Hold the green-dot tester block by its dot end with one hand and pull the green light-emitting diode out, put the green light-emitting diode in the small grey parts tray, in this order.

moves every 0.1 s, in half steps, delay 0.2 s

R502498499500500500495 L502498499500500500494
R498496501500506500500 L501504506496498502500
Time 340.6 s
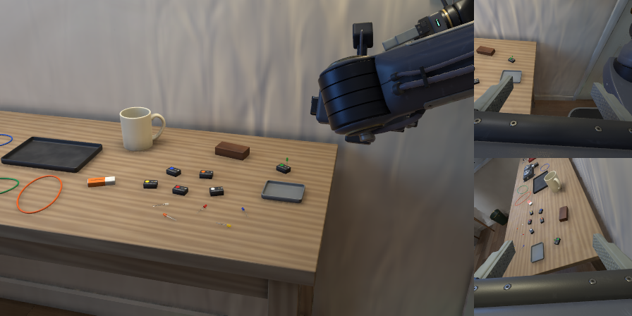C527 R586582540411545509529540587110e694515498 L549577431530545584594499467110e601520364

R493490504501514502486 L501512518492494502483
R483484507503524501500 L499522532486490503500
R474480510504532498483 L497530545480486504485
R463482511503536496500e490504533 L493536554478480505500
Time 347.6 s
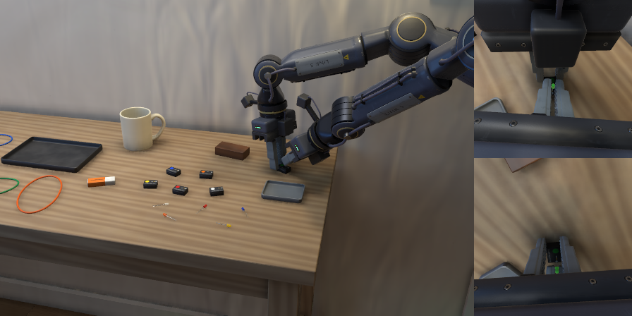C527 R528651531511599489570500571019e597572527 L532645528455570556578500562005e604556453

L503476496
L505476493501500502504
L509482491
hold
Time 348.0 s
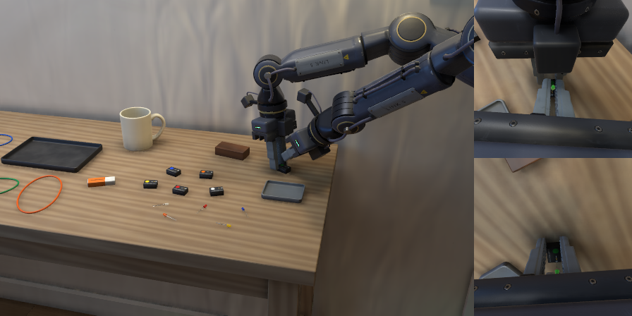C527 R528651531511599489570500571019e597572527 L532641528455569556578500562006e606555453

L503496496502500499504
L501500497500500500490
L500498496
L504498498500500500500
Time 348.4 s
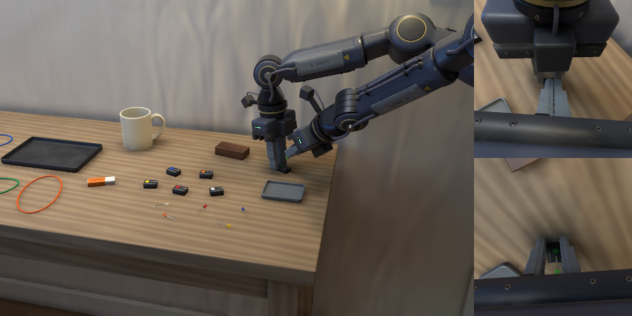C527 R528651531511599489570500571019e597573527 L533640527455569557578500562000e606552452

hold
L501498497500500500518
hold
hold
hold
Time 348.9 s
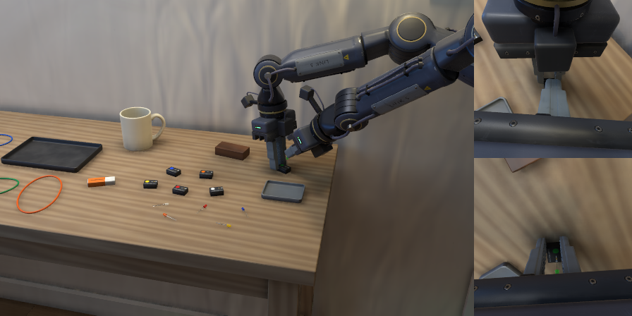C527 R528651531511599489570500571019e597572527 L533640527455569556578500562000e607552452

hold
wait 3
L500510500500500500497
L497522504500500500495
L496524502
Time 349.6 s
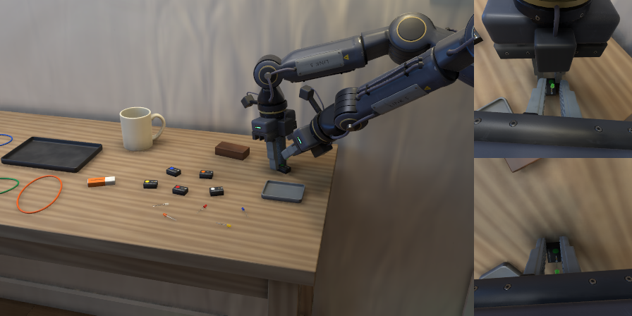C527 R528651531511599489570500571019e597572527 L533640527455569556578500562018e607552452

L500516500
L501506497
hold
hold
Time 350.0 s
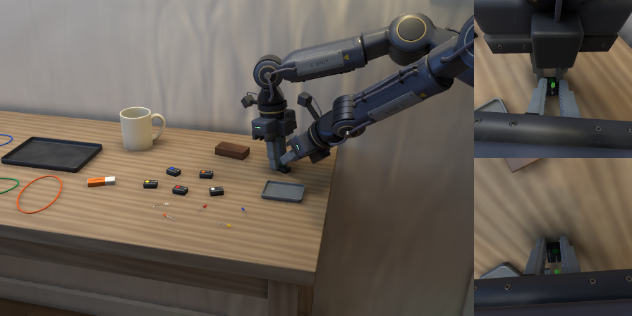C527 R528651531511599489570500571019e597572527 L532645528455569556578500562013e605555453

L501498497500500500487
hold
hold
hold
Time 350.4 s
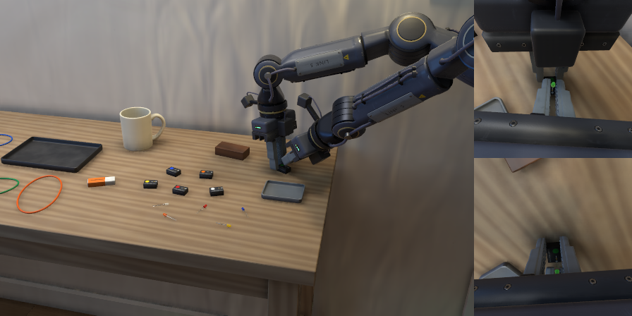C527 R528651531511599489570500571019e597572527 L532645528455570556578500562005e604556453

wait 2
L501494497
L501492497
L502488499
L503488496
L503486496
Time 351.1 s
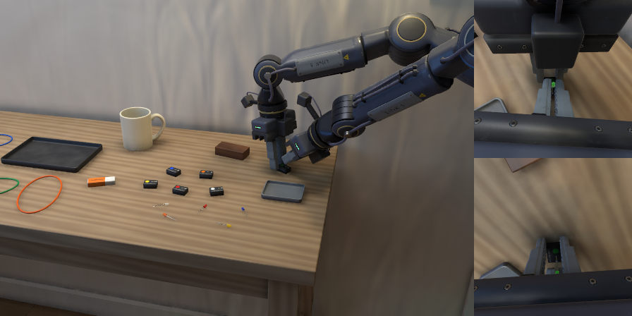C527 R528651531511599489570500571019e597572527 L532644528455570556578500562005e605555453

L501486497
L504484495
L508484493
L505490493
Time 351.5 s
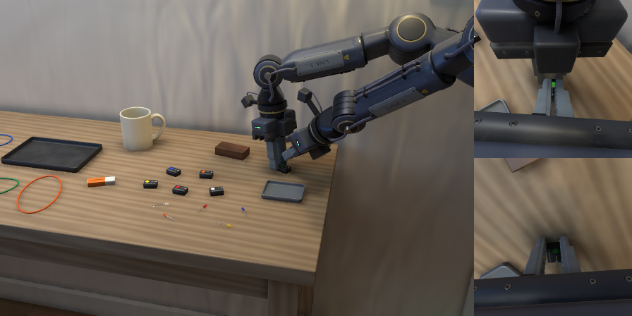C527 R528651531511599489570500571019e597572527 L532641528455570556578500562005e606554453

hold
hold
hold
R501498497500500500517 L501498497500500500507
hold
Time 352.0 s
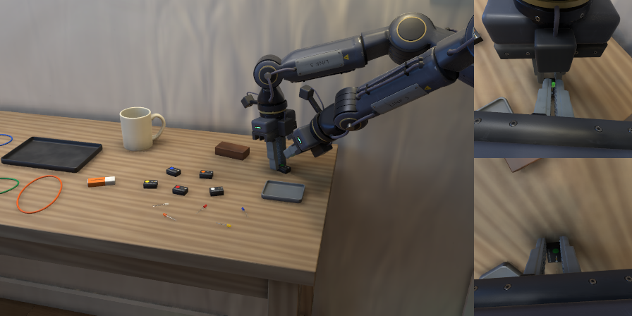C527 R528651531511599489570500571019e597572527 L533640527455570556578500562005e607552452

hold
R504498498
hold
hold
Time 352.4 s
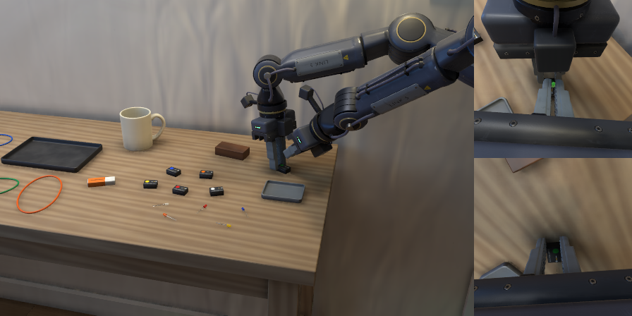C527 R528651531511599489570500571022e596573527 L533640527455570556578500562005e607553452

hold
hold
R500490500 L501498490497504499500
R496476502 L498498476490512494500
R490462508504500503500 L495496462482518492500
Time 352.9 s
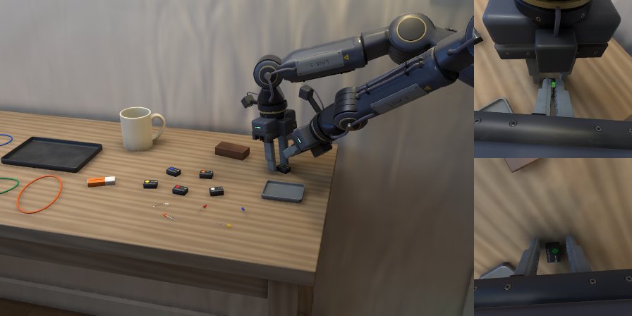C527 R528651531511599489570500571036e597573527 L533640527455570556578500562005e607553452

R486456517509500509500 L493496449476522490500
R482456526511500512500 L493498445474522489500
R479458532512500514500 L492498443473524488500
R475462534515500515500 L490500444473524488500
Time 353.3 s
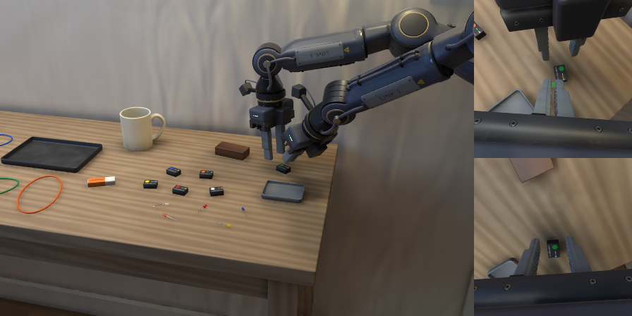C527 R525643534507599493570500571036e597570527 L531640519467580551586503551005e606551451

R473464535515500515500 L490500444473524488500
R472466536515500515500 L493502445473524488500
R474466539515500515500 L494506447473524488500
R478472535515500515500 L494518455473524488500
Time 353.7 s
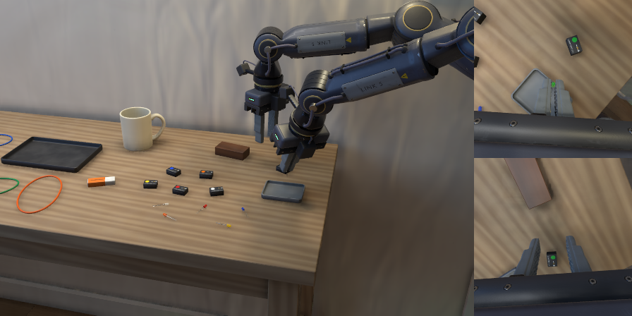C527 R519636542497600503570500571036e598566526 L529640507483591538594504534005e601552449

R483480523515500515500 L496532475474524489500
R492490514514500513500 L498536496480518493500
R496494505511500512500 L499530514
R500496500508500510500 L499520519
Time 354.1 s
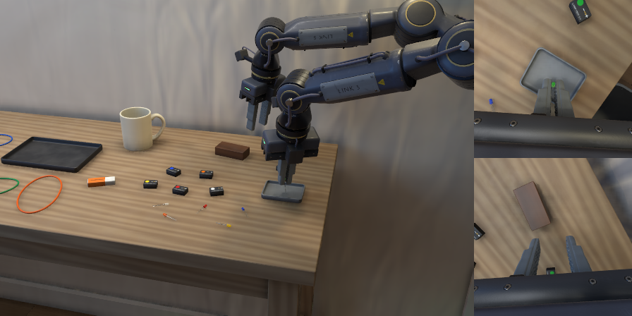C527 R515631549487598514570500571036e599564526 L528645500496598521599501516005e594559449

R501496497507500508500 L500512516502500499500
R502498499 L500506509
hold
hold
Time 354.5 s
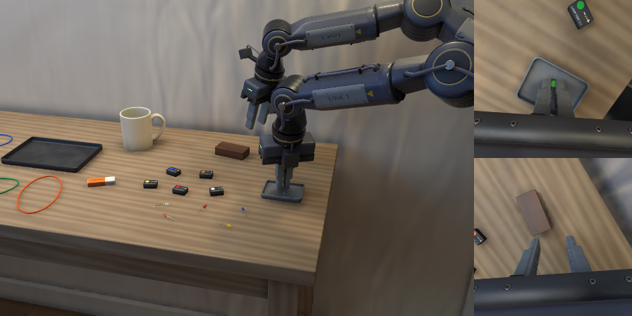C527 R514631549481596519570500571036e602559527 L527649504497598519599500515005e591568450

L502498499
hold
L502498499500500500511
L501498497
hold
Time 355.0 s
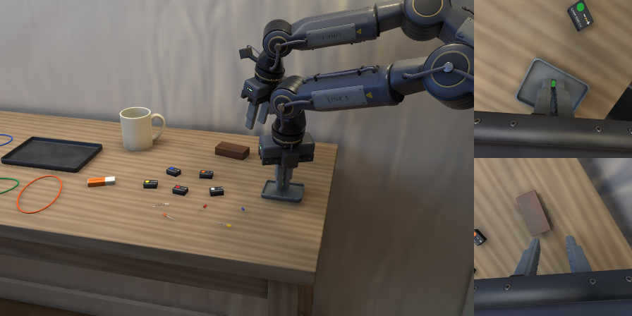C527 R514631549481596519570500571036e602559527 L527650504498598519599500515005e591568450

hold
hold
hold
L502486499505500502500
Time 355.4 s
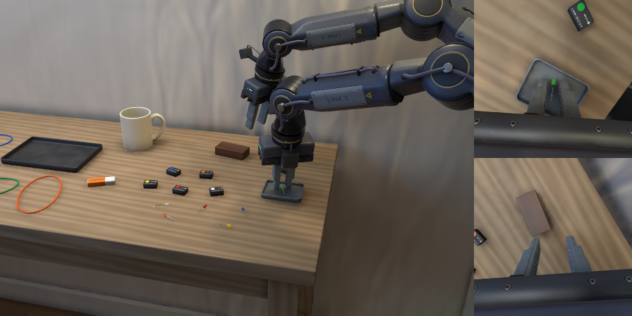C527 R514631549481596519570500571036e602559527 L527650504498598519599500515016e591569450

L502468499513500502500
L505448493521500505503
L508434482528500505500
L515428474531500506511e517408456
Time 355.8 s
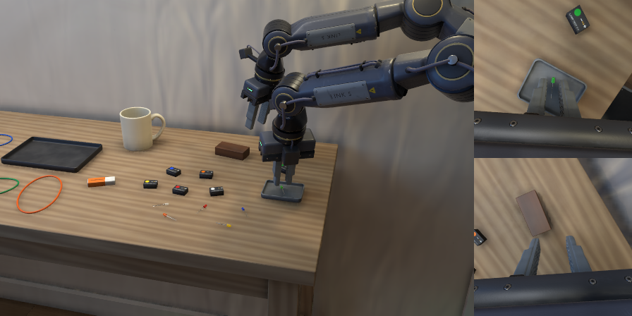C527 R514631549481596519570500571036e602559527 L527645504496597525599500515019e591565449

L517428468532500505500e513412445
L517436468530500504500
L514446472524500503500
L511462478517502502500
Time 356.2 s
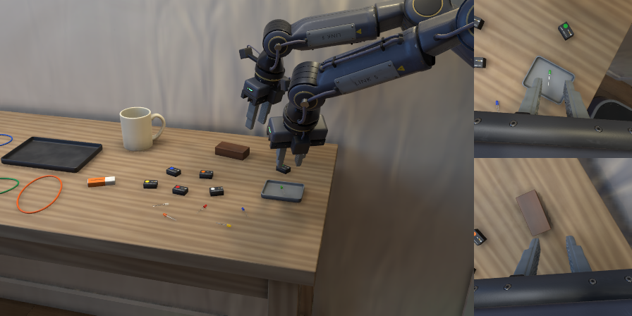C527 R514631549481596519570500571036e602559527 L530631499492588546599501515030e596545440

L506482490
L503494496503500501500
L502498499
hold
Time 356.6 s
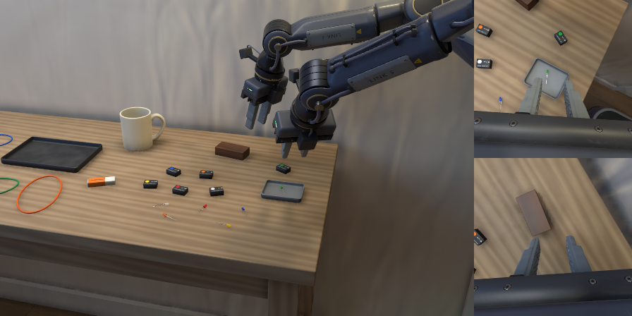C527 R514631549481596519570500571036e602559527 L531625496492583555599501514030e596536431

hold
hold
hold
hold
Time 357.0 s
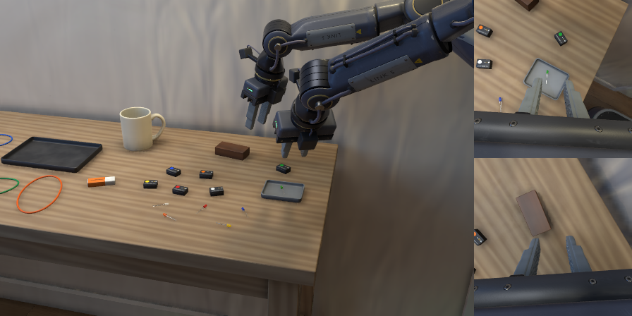C527 R514631549481596519570500571036e602559527 L531625496491583555599501515030e596536430

hold
hold
hold
hold
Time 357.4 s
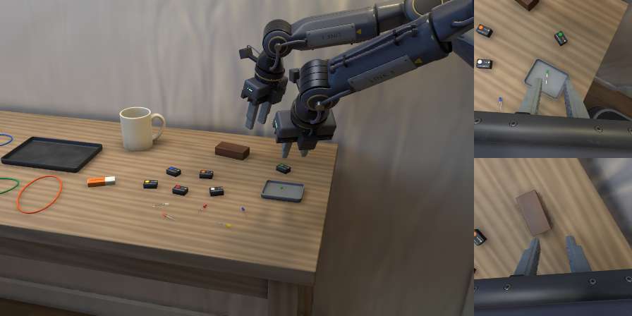C527 R514631549481596519570500571036e602559527 L531625496491583555599501515030e596536430

done
